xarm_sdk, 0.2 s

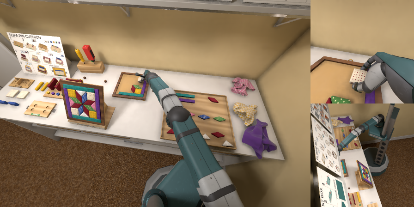R 383 788 31, -27 51 -82, 88 47 0, 28, tips 15 17 124, 15 75 125, 6 45 64. Base. Head 46 58. Camera -12 223 754, 37 38 -85, 72 -69 0
arm.set_servo_cartesian([382.9, 788.3, 30.8, -179.9, -35.1, 117.9])
arm.set_gripper_position(251)
arm.move_thumb(15.2, 16.6, 124.1)
arm.move_index(15.3, 75.4, 125.3)
arm.move_middle(6.4, 44.6, 64.4)
base.move(0.0, 0.0, 0.0)
head.move(46.0, 57.9)

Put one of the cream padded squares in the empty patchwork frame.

arm.set_servo_cartesian([383.6, 787.9, 26.5, -180.0, -35.1, 117.9])
arm.set_gripper_position(115)
arm.move_thumb(15.3, 23.3, 123.4)
arm.move_index(15.2, 69.0, 124.8)
arm.move_middle(6.5, 44.6, 64.3)
base.move(0.1, 0.0, 0.0)
